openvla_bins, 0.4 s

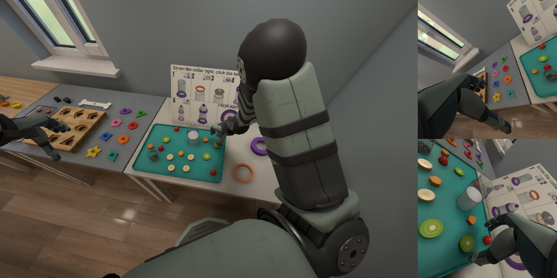R 41 -6 670, -1 59 81, -55 -68 49, 60, tips 12 3 104, 20 76 106, 5 75 105, -9 34 56. L -402 8 379, 0 58 81, 34 76 -55, 81, tips 13 10 103, 18 -89 104, 3 -89 105, -11 -90 102. Base. Head -20 54. Camera 612, 0 -59 -81

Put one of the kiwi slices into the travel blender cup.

128 149 149 128 128 128 190 128 128 128 128 128 128 128 128 128 128 128 128 128 128 128 128 128 128 255 128 128 128 128 128 128 128 128 128 128 128 128 128 128 128 128 128
